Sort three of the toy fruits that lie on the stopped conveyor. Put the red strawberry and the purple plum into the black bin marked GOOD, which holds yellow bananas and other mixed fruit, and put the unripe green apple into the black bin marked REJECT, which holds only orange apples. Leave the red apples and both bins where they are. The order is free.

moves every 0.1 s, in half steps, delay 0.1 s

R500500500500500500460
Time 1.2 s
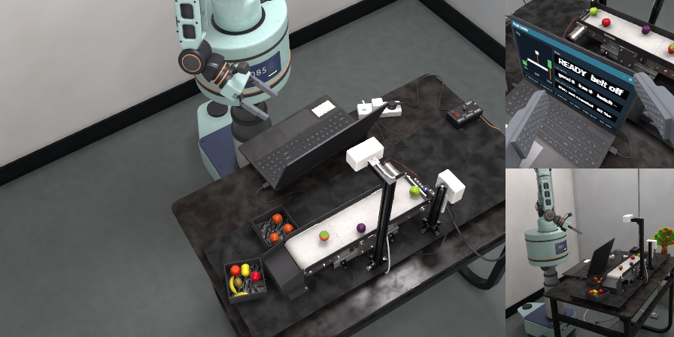C554 R488791511577556470472489405080e450669562

R517502495
R544508485500504500500
R578512473503506501500
R604516463505508502500
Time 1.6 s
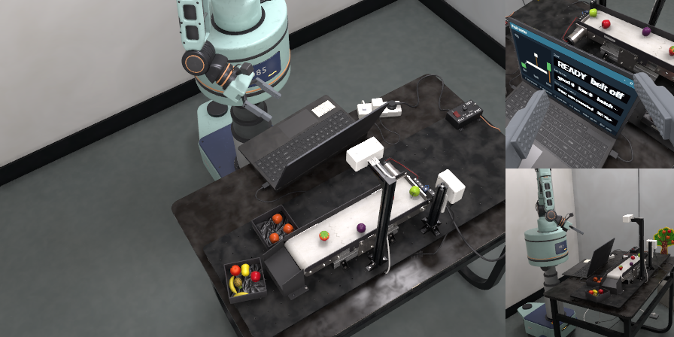C554 R492792510577556470471489405080e451670561

R619518457505510502500
R627518456505512502500
R629518455505514502500
R629518455505514502500
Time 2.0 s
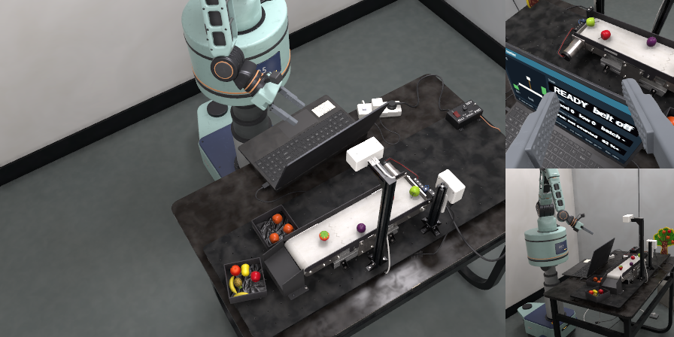C554 R511795503575558468466491406044e459672557

R631520454505514502500
R629522455506516504500
R629526455506516504500
R628530453508516503500
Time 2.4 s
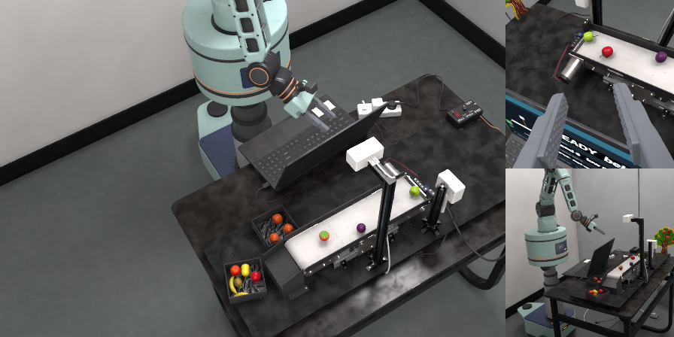C554 R531798495571560464459494409040e470676552

R626534454507516501500
R625538452507516501500
R623542453505514502500
R621548452506514504500
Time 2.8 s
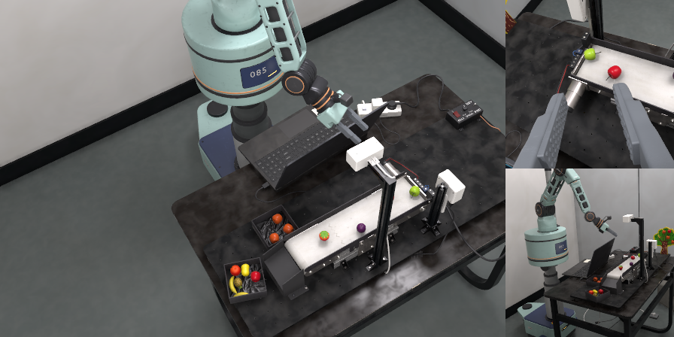C554 R551804488568562461452498413040e482682547

R616554452505514502500
R610560452505512502500
R599562457503510503500
R584560461503510503500
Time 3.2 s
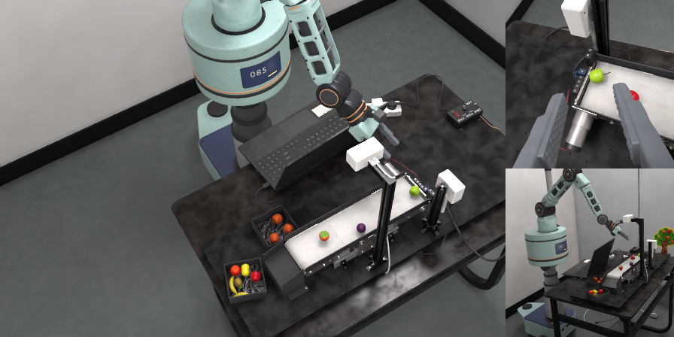C554 R570813480564565459446500416040e496692543

R560546472
hold
hold
hold
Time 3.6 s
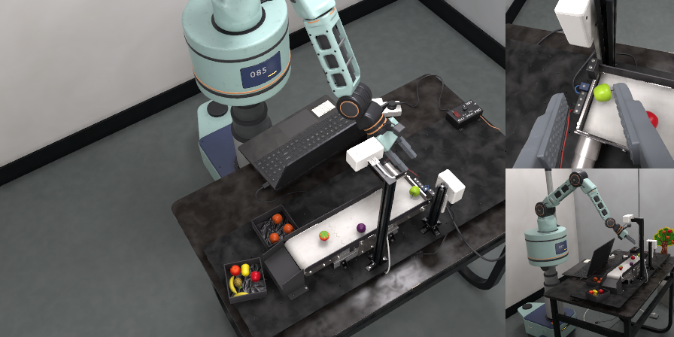C554 R579820475562566457443500418040e506702540

hold
hold
R505518496500492500500e483524475
R506538489500482500500
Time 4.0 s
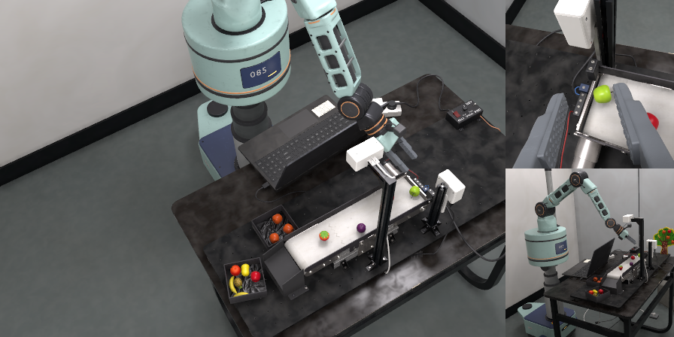C554 R580820475562566457443500418040e506702540

R507558482500472500500
R508564479499466498500
R512568482499468498500
R515570480499474498500
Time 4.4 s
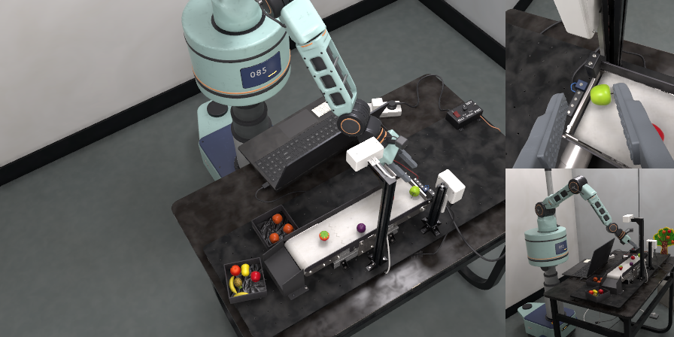C554 R581829473567566467456500410040e499712531

R520568480500482500500
R521562482
R519552488
R516540491
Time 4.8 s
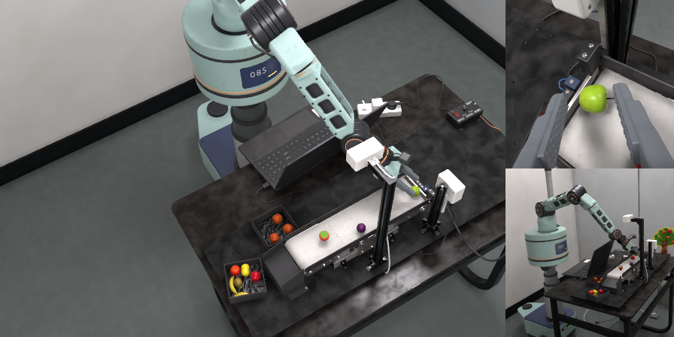C554 R584840470570566474465500406040e491727522

R511526495
hold
hold
hold
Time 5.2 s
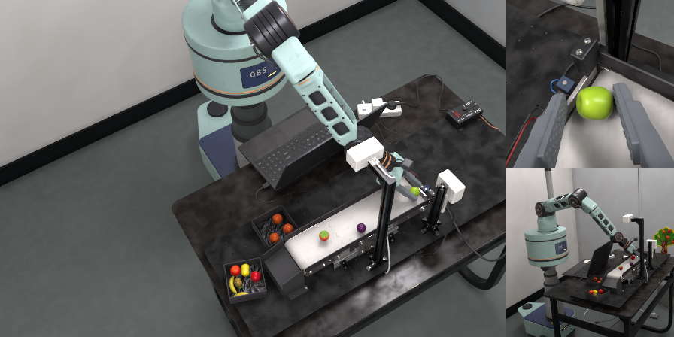C554 R586844469570566473465500406040e493733521

hold
R499502503500500500460
hold
hold
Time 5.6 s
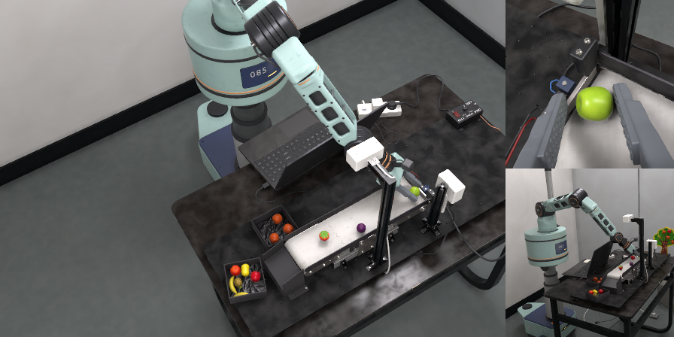C554 R586844469571566473465500406040e493733521

hold
hold
hold
R494488502
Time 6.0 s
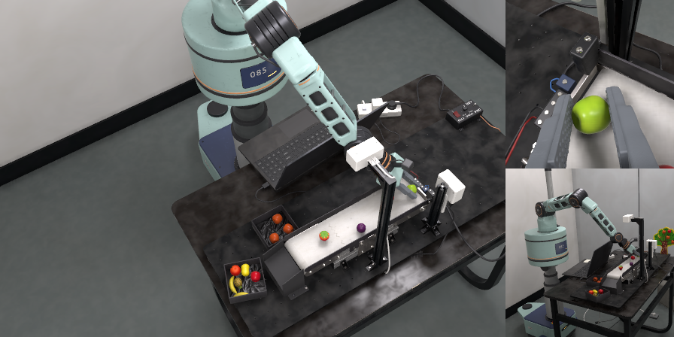C554 R586845469570566473465500406028e493733521

R485468505500502500500
R460446504502506499500
R432428499502510499500
R404424496504514498500e441410515
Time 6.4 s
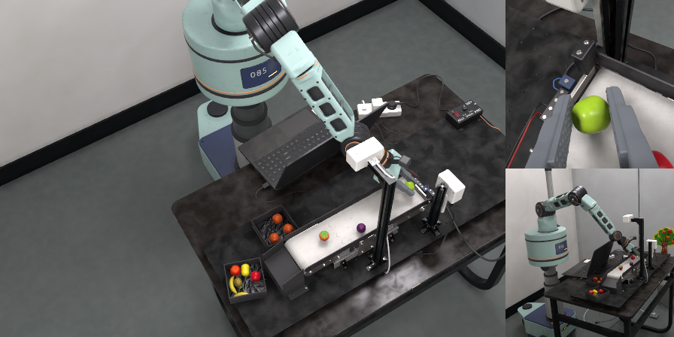C554 R583840470570566473463500407028e492729521

R384430485504518498500e430414515
R373440479506520498500
R364446474506522498500
R360452474506524499500
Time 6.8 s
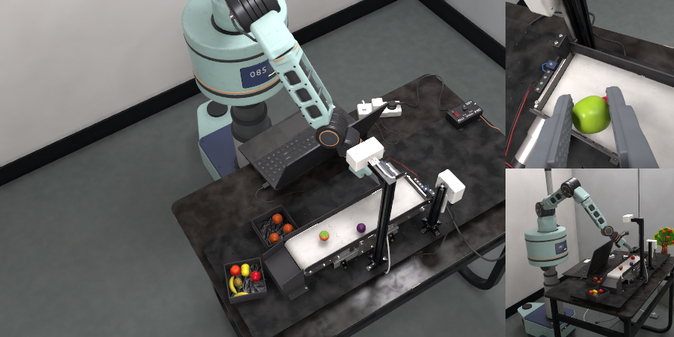C554 R565829468568566467454503411028e482715524

R358458474506526499500
R359462476506528499500
R358466479506528498500
R356470480506528498500e423458523
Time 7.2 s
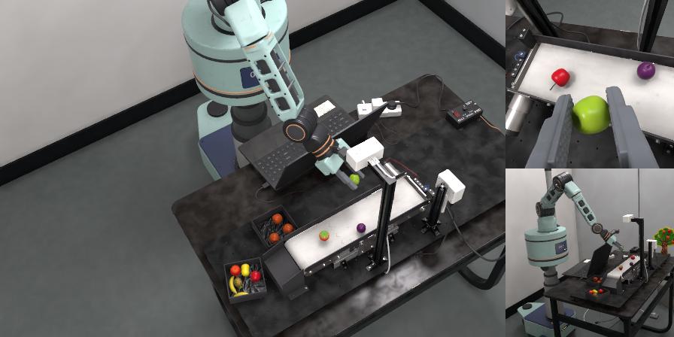C554 R542822463563566460442506419028e471705527

R353478483507528497500e418466522
R353484488507526497500e420470522
R352494495506526498500e429476522
R355508502506526499500
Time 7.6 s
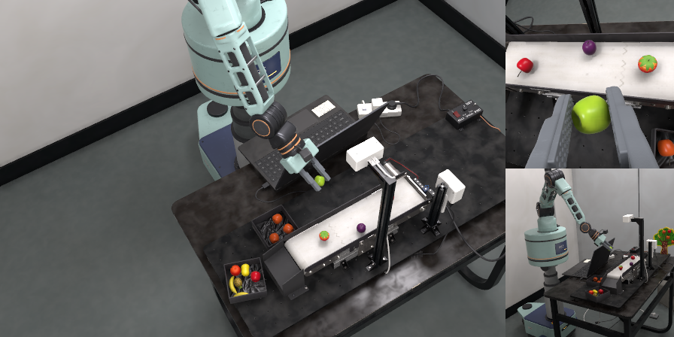C554 R519818460557567453430510429028e459699531

R358526514506524499500
R371548525506522499500
R391570534504520498500
R416584539504518498500
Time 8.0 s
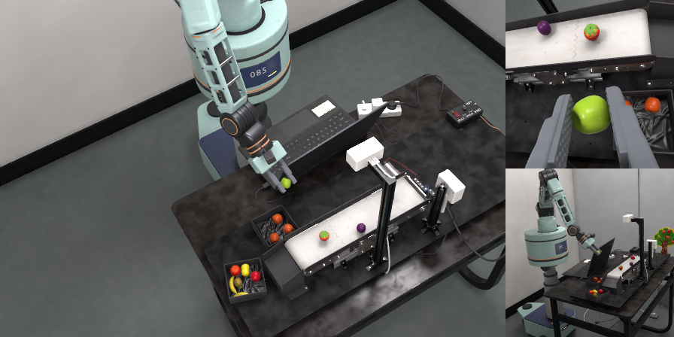C554 R497823463551568448422512439028e449697533

R442582538502514499500
R465564530503510501500
R482538519
hold
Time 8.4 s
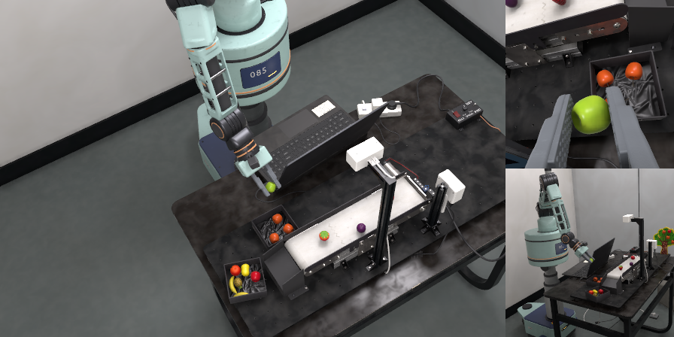C554 R488835468548569445418514445028e448703529

R497506503500502500500
hold
hold
hold
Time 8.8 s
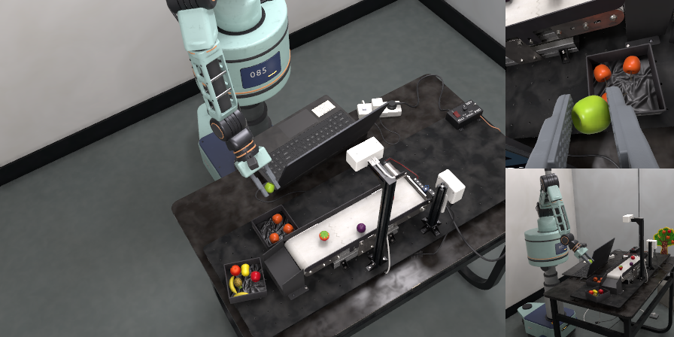C554 R487837469547569445417514446028e448705529

R491498474499506498500
R480496448498514494500
R469498424496526491500e484524489
R467504419495534489500
R474536441494536487500
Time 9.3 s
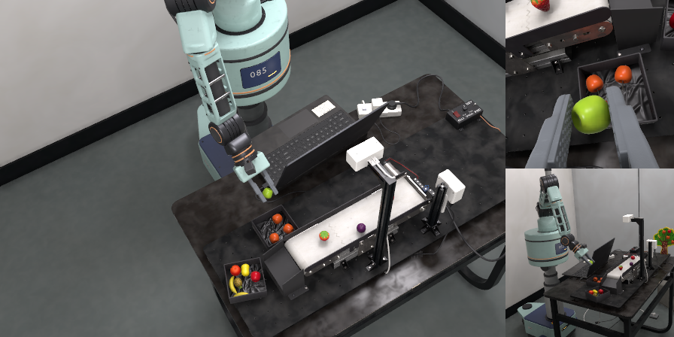C554 R485836463545568442414515451028e447707528

R485570471495532489500
R495594493495524493500
R498596501497514497500
R500588504
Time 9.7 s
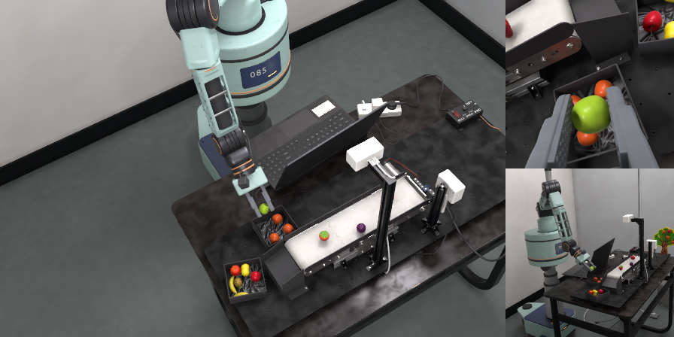C554 R482845455538563433408520466028e449717523

R500576504
R499560503
R499546503
R498528501
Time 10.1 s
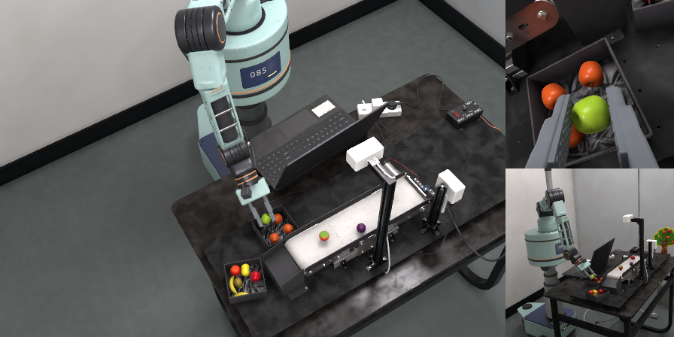C554 R482858456536563431407520469028e451728518

hold
R500504500
hold
hold
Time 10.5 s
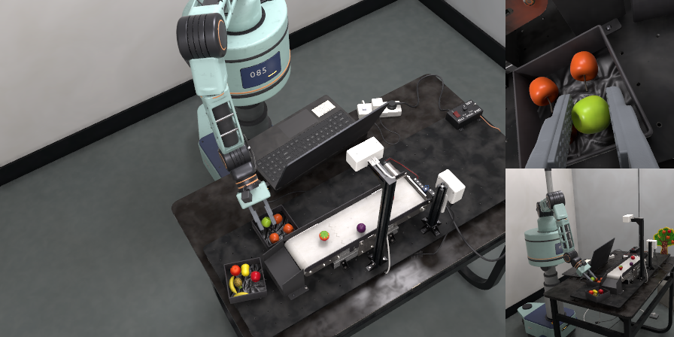C554 R482862456536563431407520469028e451732517

R501500502500500500514
R501500502500500500506
hold
hold
R500496500
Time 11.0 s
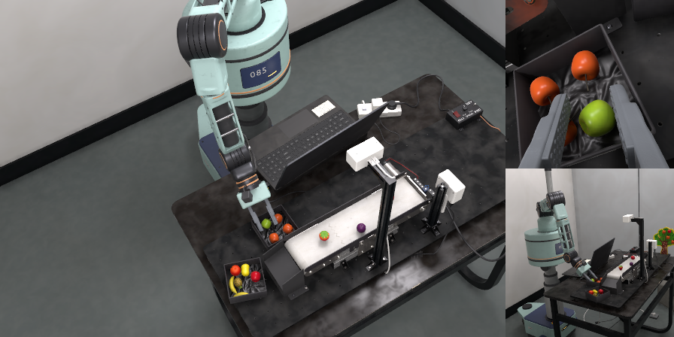C554 R482862456536563431407520469034e451732517

R500476500
R501452497
R507426482501496502500e495438518
R518412462500494504500e501430522
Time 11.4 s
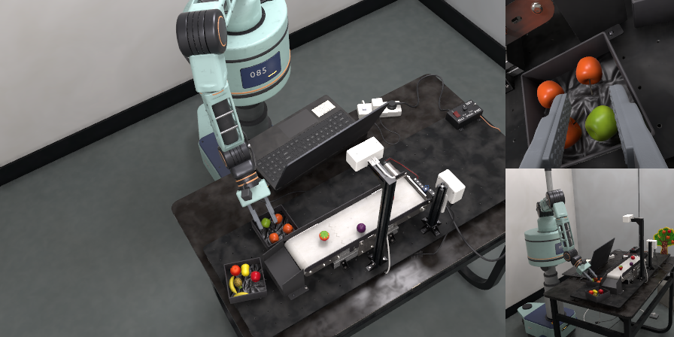C554 R482858456536563431407520469034e451729518

R536410443501490506500
R555414435501488508500
R575418437500486511500
R590424446501486513500
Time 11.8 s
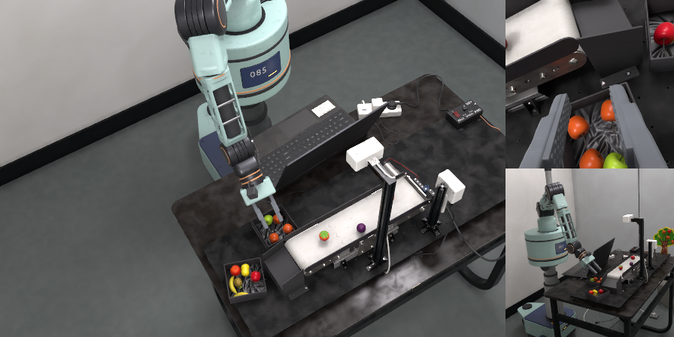C554 R488844447538564433408517464034e452719521

R604430459501484513500
R613436475501484513500
R617444488499484513500
R623450501499484513500
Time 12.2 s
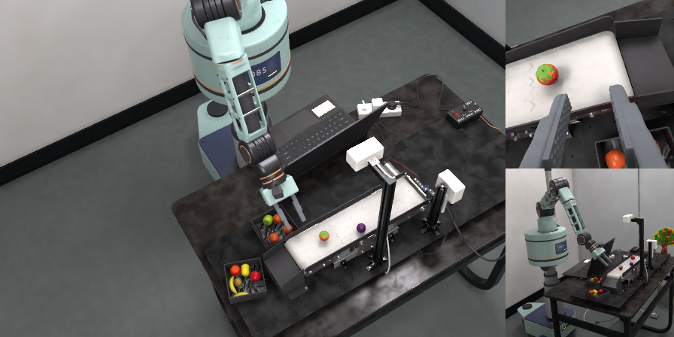C554 R504833441539567437411511456034e462712523

R627460512502484514500
R628470518501484513500e608478527
R628484523501486513500e619488529
R622498525500488511500e622500530
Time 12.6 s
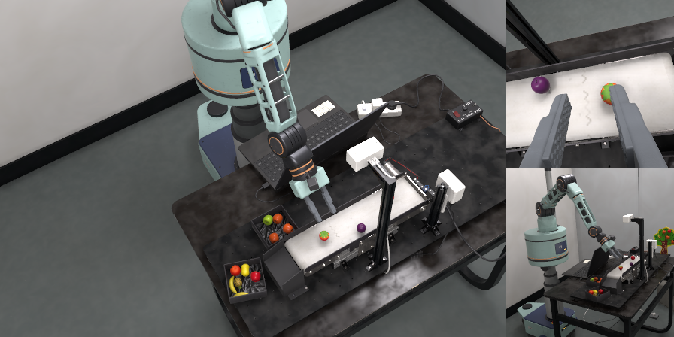C554 R524827442539570441414504448034e477707527

R603516521500490509500e608516523
R576528510501492506500e584528513
R545528504e553526505
Re524516500
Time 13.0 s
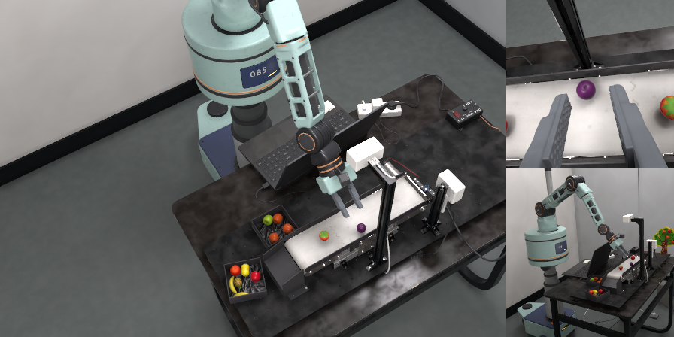C554 R540830445539573443417500444034e494709530

hold
hold
hold
R508522494495500498504
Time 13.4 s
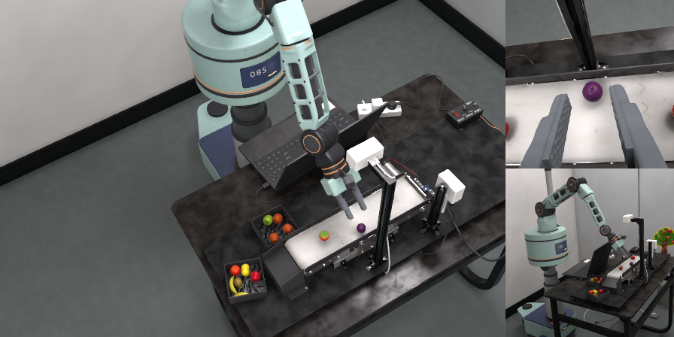C554 R542831445539573444418500443034e497711531

R511544486491500495500
R517562479491500495500
R516562478494500496500
R515552478
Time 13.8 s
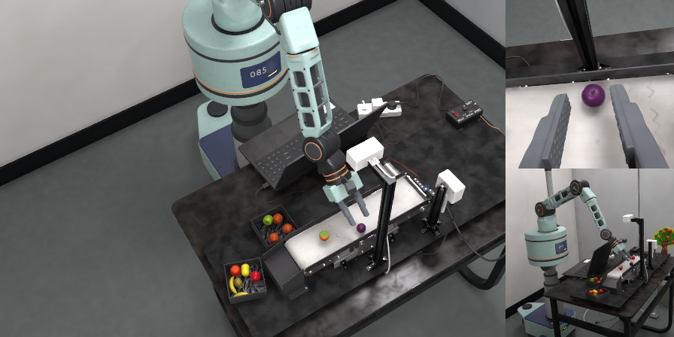C554 R544838442540570441418500443038e501716529

R511542484
R507528491
hold
hold
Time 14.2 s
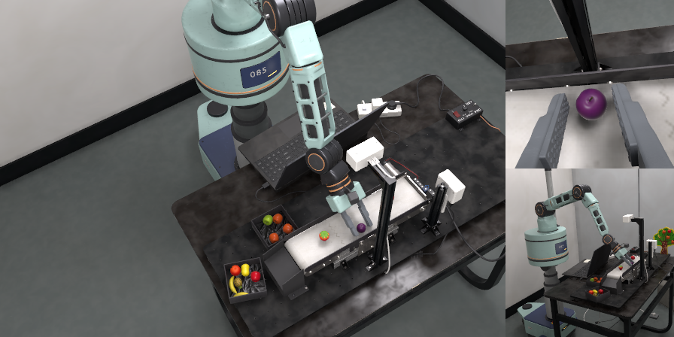C554 R545844440541569441418500443038e503725527

hold
R500500500
hold
R500500500500500500462
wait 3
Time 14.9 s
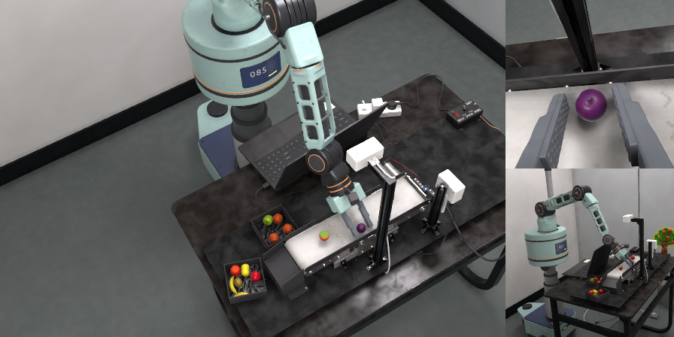C554 R546845440541569441418500443038e504726527

hold
hold
R495488504
R487468510
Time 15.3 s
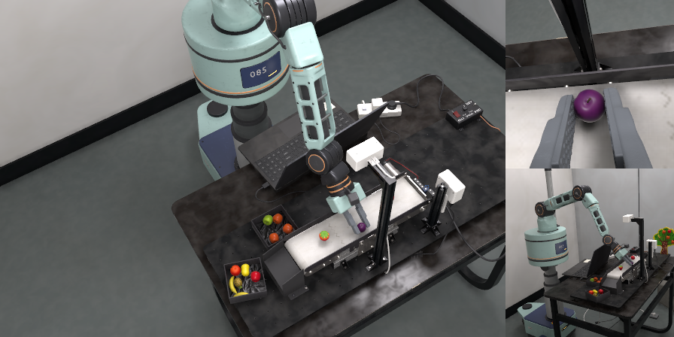C554 R546845440541569441418500443023e504726527

R464450513497504499500
R432438510497506499500e468436512
R402442501495510498500e453438507
R379450492495514498500
